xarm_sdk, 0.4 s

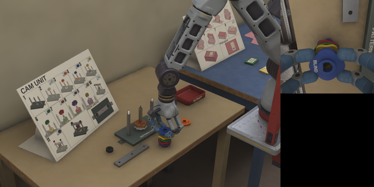R 555 375 837, -1 -1 -100, 100 0 -1, 29, tips 18 -24 130, 18 21 130, -18 21 130, -18 -22 130. Base. Camera -291 1374 1746, 61 -62 -49, -71 -70 1
arm.set_servo_cartesian([555.1, 375.3, 837.1, -179.7, 0.3, 89.9])
arm.set_gripper_position(197)
arm.move_thumb(18.4, -24.0, 129.9)
arm.move_index(18.4, 21.3, 129.7)
arm.move_middle(-18.4, 21.1, 129.6)
arm.move_ring(-18.4, -21.8, 130.0)
base.move(0.0, 0.0, 0.0)

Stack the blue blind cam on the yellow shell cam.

arm.set_servo_cartesian([555.3, 375.5, 830.9, -179.8, 0.2, 89.9])
arm.set_gripper_position(203)
arm.move_thumb(18.4, -25.0, 129.9)
arm.move_index(18.4, 21.9, 130.2)
arm.move_middle(-18.4, 21.7, 130.1)
arm.move_ring(-18.4, -22.6, 130.5)
